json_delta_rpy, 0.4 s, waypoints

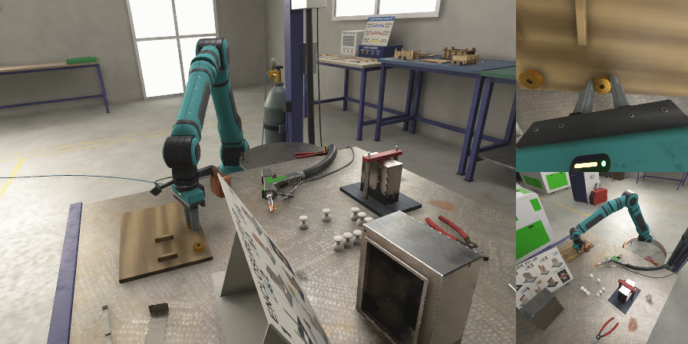R 827 -294 28, 0 0 -100, -94 -34 0, 29. Camera 1716 -324 562, -88 24 -40, 28 96 -5

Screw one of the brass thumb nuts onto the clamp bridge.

{"arm": {"position": {"x": 0.4, "y": 1.4, "z": 11.3}, "grip": 0.18}}
